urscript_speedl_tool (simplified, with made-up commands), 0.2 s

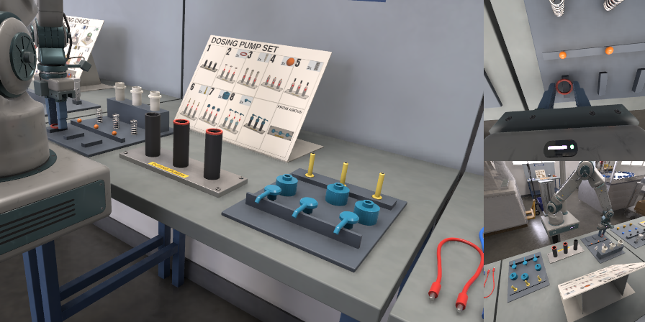R -464 317 1011, 0 100 0, 81 0 -59, 34. Base. Camera 339, 3 36 93, 100 -8 0

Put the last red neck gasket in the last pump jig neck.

speedl(in_tool([0.005, 0.020, -0.090, 0.00, 0.00, 0.00]), a=5)
rq_move(179)
set_base([0.000, 0.000, 0.00])
